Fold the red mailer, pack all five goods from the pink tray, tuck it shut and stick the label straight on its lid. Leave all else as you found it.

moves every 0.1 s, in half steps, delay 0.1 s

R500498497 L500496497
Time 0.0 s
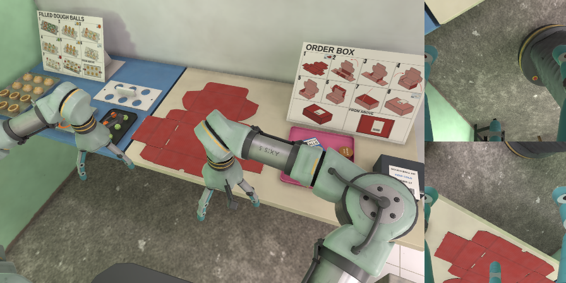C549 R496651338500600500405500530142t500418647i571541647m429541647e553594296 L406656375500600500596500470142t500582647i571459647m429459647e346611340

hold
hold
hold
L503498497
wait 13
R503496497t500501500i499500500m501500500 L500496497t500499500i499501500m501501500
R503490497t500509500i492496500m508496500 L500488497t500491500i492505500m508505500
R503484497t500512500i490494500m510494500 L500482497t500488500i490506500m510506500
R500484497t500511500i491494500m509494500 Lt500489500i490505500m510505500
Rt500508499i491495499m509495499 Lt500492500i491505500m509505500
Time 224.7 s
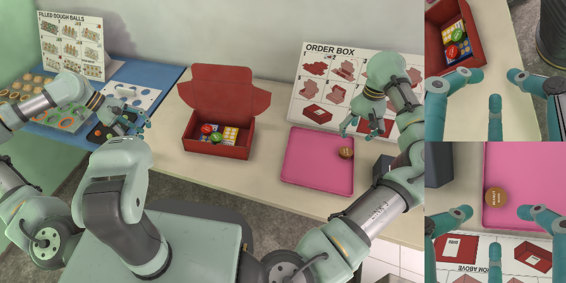C549 R602664397500600499429500570061t500461647i533519647m467519647e597616327 L430652401566575493484505401034t500525647i522488646m478488646e342611354

hold
hold
R497496500
hold
hold
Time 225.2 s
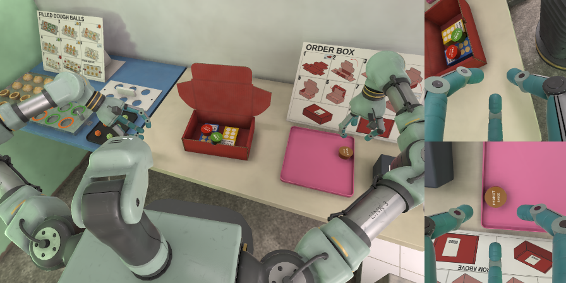C549 R602663397500600500429500570061t500461647i533519647m467519647e597616327 L430652400566575493484505401034t500525647i522488646m478488646e342611354

R499498499
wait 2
R499534496t500502500i497498499m503498499
R497568494t500506499i492495498m508496498
R499592493t500502500i497498500m503499500
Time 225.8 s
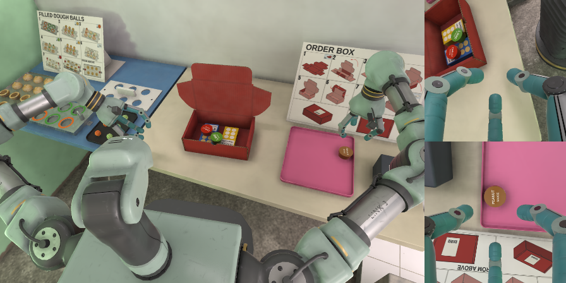C549 R602666397500600500429500570059t500462647i532519646m468518647e597619327 L430652400566575493484505401034t500525647i522488646m478488646e342611354

R499588496i501501500m499501500
R500576497i504502501
R500564497
R499550496
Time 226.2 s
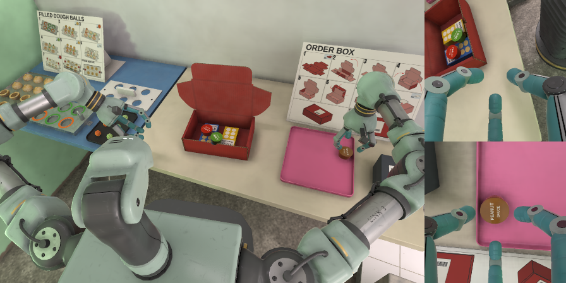C549 R602682397500600499429500570056t500464646i531518646m469518646e598626326 L430652401566575493484505401034t500525647i522488646m478488646e342611354

R499538496
R500522497
hold
hold
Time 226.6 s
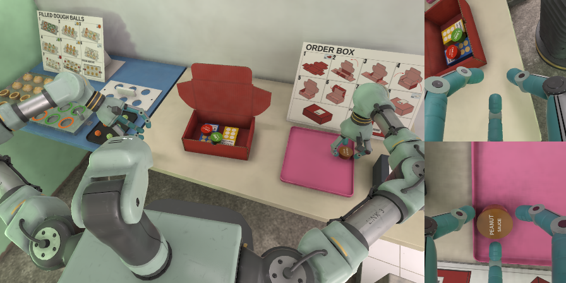C549 R602688396500600499429500570057t500464646i532518647m468519646e598629326 L430652400566575493484505401034t500525647i522488646m478488646e342611354

R499498499
hold
Rt500504500i496498500m503498500
Rt500505500
Ri496498500m504498500
Rt500499500i496498500m503498500
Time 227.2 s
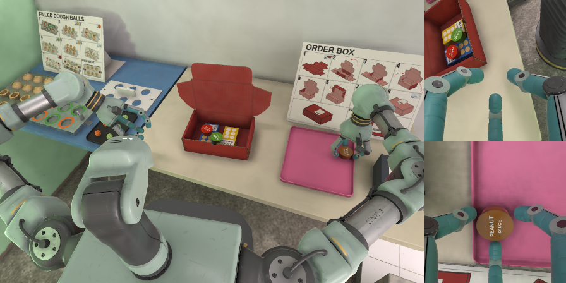C549 R602689396500600500429500570050t500467647i528516647m471517646e598629326 L430652400566575493484505401034t500525647i522488646m478488646e342611354

Rt500499500i496498500m503498500
Ri496497500m503498500
Ri496497500m503498500
Ri496497500m503498500
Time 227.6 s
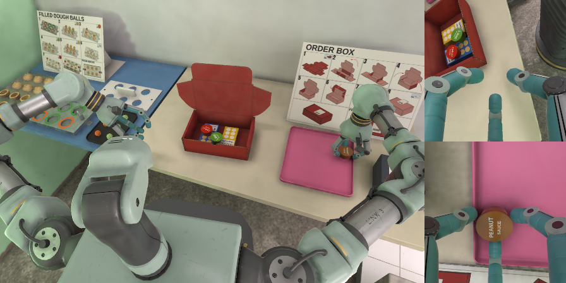C549 R602689397500600500429500570046t500466647i525514647m474515646e598629326 L430652400566575493484505401034t500525647i522488646m478488646e342611354

Ri495498500m504498500
Rt500501500i498500500m501500500
Rt500506499i493497497m506497498
Rt500510497i488493494m511494495
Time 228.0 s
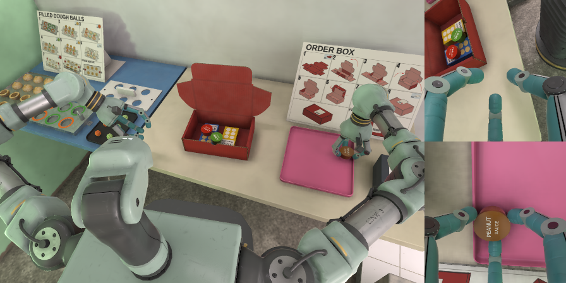C549 R602689396500600500429500570042t500467647i523513647m475514647e598629326 L430652400566575493484505401034t500525647i522488646m478488646e342611354

Rt500513496i484491492m515491493
Ri486492493m515492494
hold
hold
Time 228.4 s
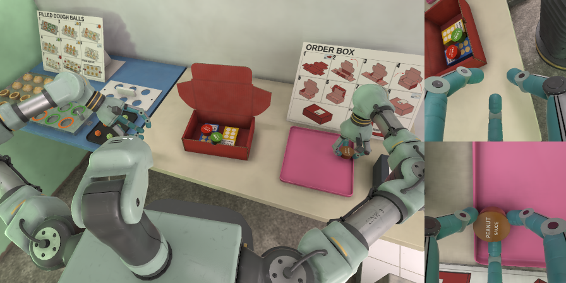C549 R602689396500600500429500570040t500468646i521512646m476513646e598629326 L430652400566575493484505401034t500525647i522488646m478488646e342611354

R499462499i487492494
R497428497
R492394500
R480386500500502500500
R439402509500506500500
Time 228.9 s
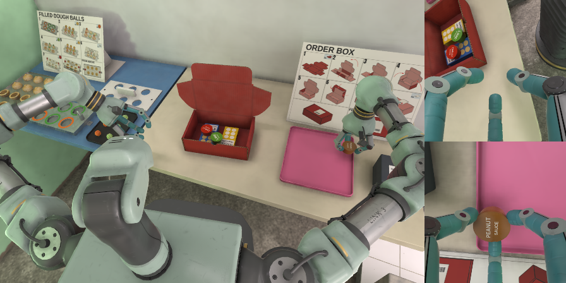C549 R601677397500600500429500570040t500468646i521512646m476513646e598622326 L430652400566575493484505401034t500525647i522488646m478488646e341611354

R396430516500510500500
R361462523500514500500
R347482525500516500500
R338494525500516500500
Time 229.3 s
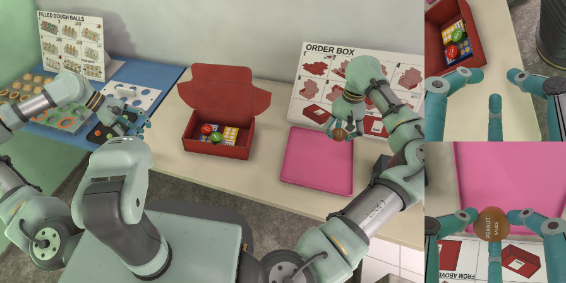C549 R580665401500600500434500575040t500468646i521512646m476513646e594615332 L430652401566575493484505401034t500525647i522488646m478488646e342611354

R338498525500516500500
R338498525500516500500
R340496527501518501500
R341494531501524501500
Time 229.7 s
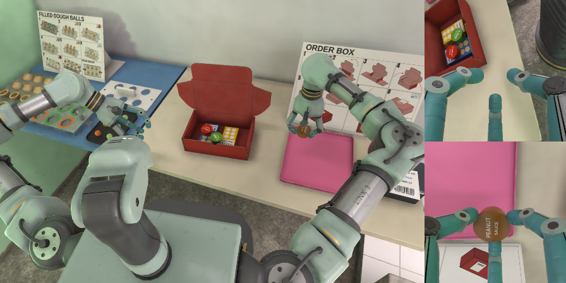C549 R556666405501600500441501581040t500468646i521512646m476513646e583611343 L430652401566575493484505401034t500525647i522488646m478488646e342611354

R342494538500534503500
R344492545499544501500
R346492551500550500500
R350494552500552500500
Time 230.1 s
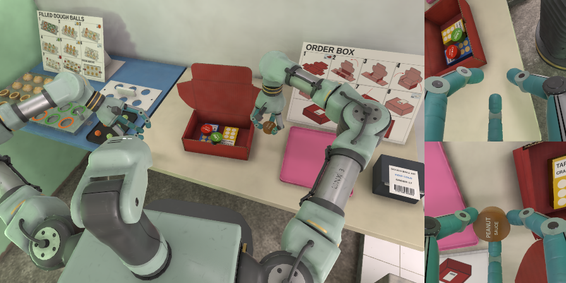C549 R528665413500600499459501591040t500468646i521512646m476513646e564606356 L430652401566575493484505401034t500525647i522488646m478488646e341611354

R359504550501552501500
R392532537501540501500
R429562524503528500500
R466580511
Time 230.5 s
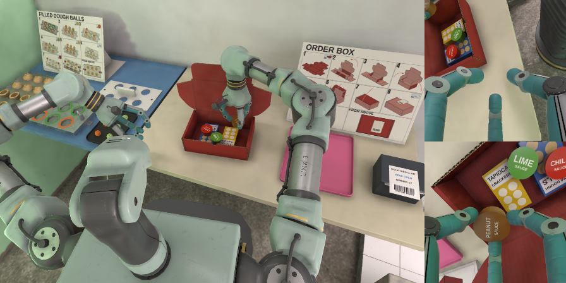C549 R505667421500600499487501599040t500468646i521512646m476513646e545607364 L429652401566575493484505401034t500525647i522488646m478488646e342611354

R489578503
R500560497
R501542496
R501522496
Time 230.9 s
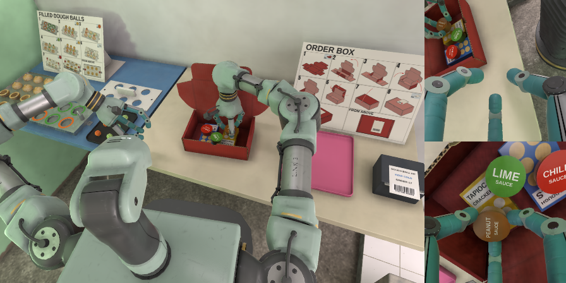C549 R502681423500600500491500600040t500468646i521512646m476513646e544614366 L430652401566575493484505401034t500525647i522488646m478488646e342611354

hold
Rt500512496i487493495m514493494
hold
hold
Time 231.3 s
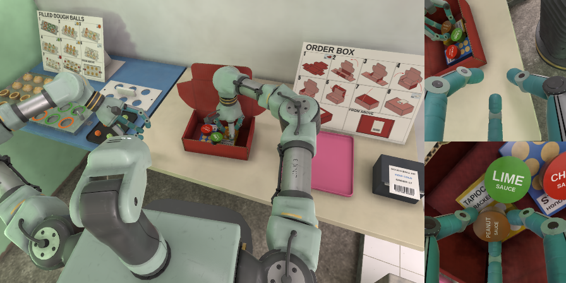C549 R502683423500600500490500600040t500468646i522512646m476513646e544615366 L430652401566575493484505401034t500525647i522488646m478488646e341611354

hold
hold
R503496497
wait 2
Rt500506498i493496497m507496497
Rt500499500i499500500m501500500
Rt500498500i501501500m499501500
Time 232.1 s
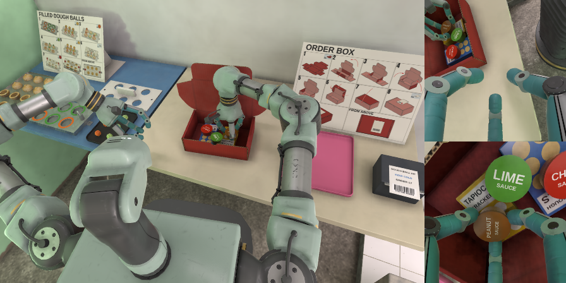C549 R502683423500600500490500600041t500467646i522513646m476514646e544615366 L430652401566575493484505401034t500525647i522488646m478488646e342611354

Rt500497500i502501500m498501500
Rt500497500i503502500m497502500
hold
Rt500499500i506503500m497502500
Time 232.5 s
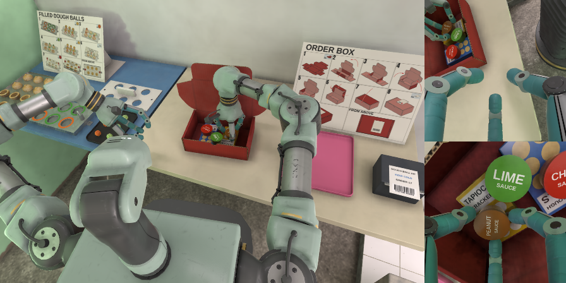C549 R502683423500600500490500600048t500464646i525514647m473516646e544615366 L430652401566575493484505401034t500525647i522488646m478488646e342611354

Rt500502500i505503500m497501500
Rt500502500
Rt500501500m498501500
hold
hold
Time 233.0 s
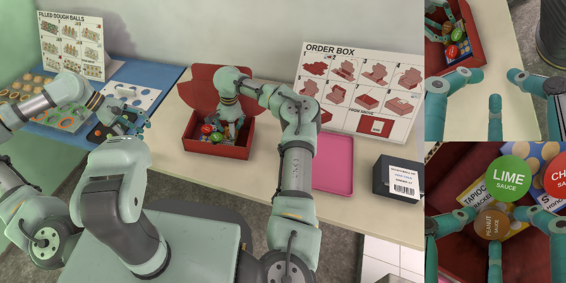C549 R502683423500600500490500600053t500465646i530517647m470517646e544615366 L430652401566575493484505401034t500525647i522488646m478488646e342611354

R501474496t500492500i507504500m493504500 L548508501
R502448493 L596520505500502500500
R500414489i506504500 L634530507500504500500
R506402483501498504500 L643532507
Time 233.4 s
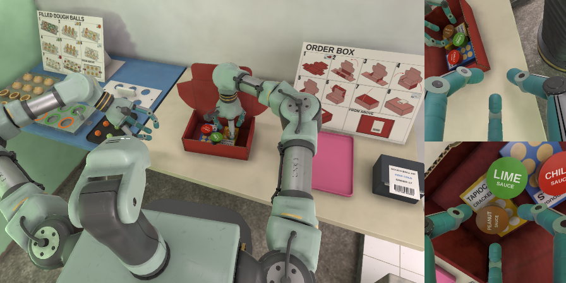C549 R502676422500600500490500600067t500458646i536521647m464521646e545611365 L442655402565575492483505402034t500525647i522488646m478488646e349609362

R536418474514490520500 L639532506e596486583
R570446466529480536500 L633530505501502499500
R603470460540472550500 L634530507
R614478457546468559500 L640530507501504501500
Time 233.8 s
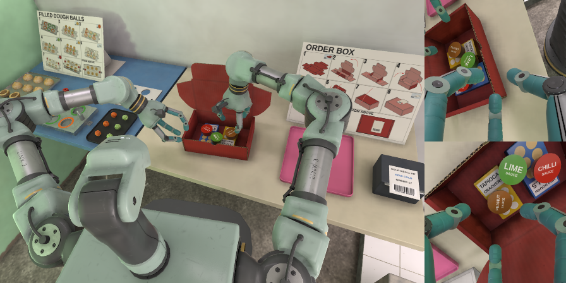C549 R511665418483598513482484597069t500457646i537521647m463521646e566609355 L465661403565575491481505402034t500525647i522488646m478488646e365607376

R617480457548466562500 L641532508
R617480460550466560500 L637532507
R612482481548466559500 L600522503501502499500
R606486506547466558500 L554510501
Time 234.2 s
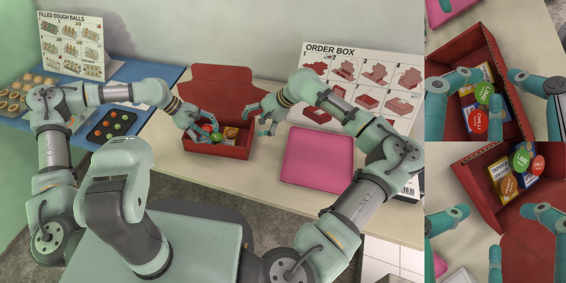C549 R530661412445578531476449583069t500457646i537522647m463521646e594628332 L489667404564576490479505402034t500525647i522488646m478488646e386608386

R587490544543470550500
R565496571537476542500
R537498564525484529500
R516502537
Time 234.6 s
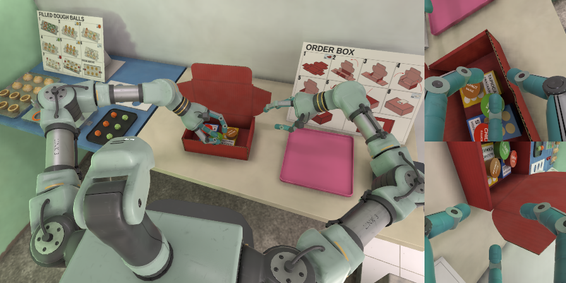C549 R543660421423552536481427565069t500457646i537522647m463521646e594641331 L491667405565576490479505402034t500525647i522488646m478488646e388608386

hold
R499496499
hold
hold
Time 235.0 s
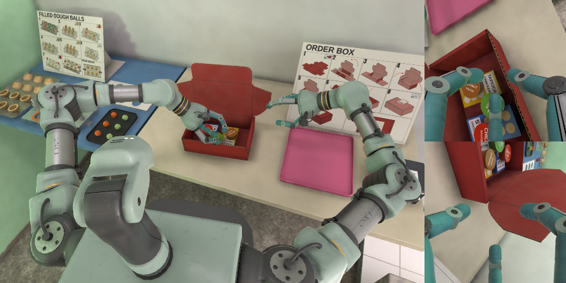C549 R544660423421550536482425564069t500457646i537522647m463521646e593642332 L491667404565576490479505402034t500525647i522488646m478488646e388608386

hold
L499500499
R494496500 L497500500e504500501
R493496501
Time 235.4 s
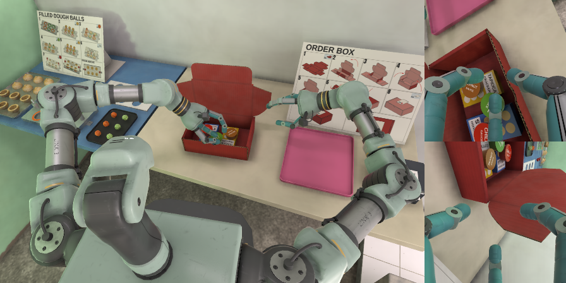C549 R543660423421550536481425564069t500457646i537522647m463521646e593642332 L491668405565576490479505402034t500525647i522488646m478488646e388608386

hold
hold
hold
hold
L499516496t500494500i496502500m504502500
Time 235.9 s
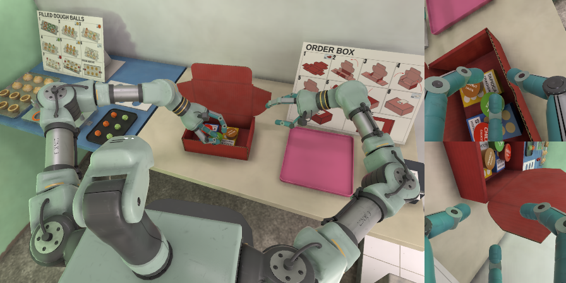C549 R543660423421550536481425564069t500457646i537522647m463521646e593642332 L491668405565576490479505402034t500525647i522488646m478488646e388608386

L500536494
L500548494t500494500i496502500m504502500
L499546496t500494500i496503500m504502500
L499538496t500494500i496503500m504502500
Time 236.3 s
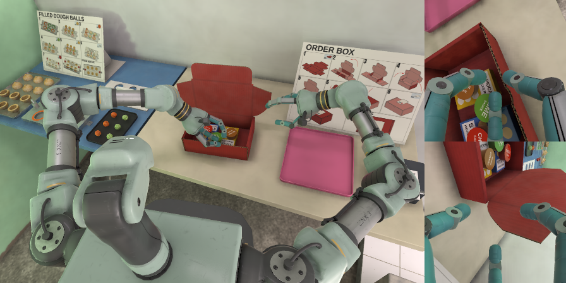C549 R543660423421550536481425564069t500457646i537522647m463521646e593642332 L491675404565575490479505402023t500518647i517490647m483490646e388612387

L499530496t500494500i496503500m504503500
L499520496t500500499i496502500m504503500
L497514497t500501499i496502500m504503500
L497508497i496502500m504502500
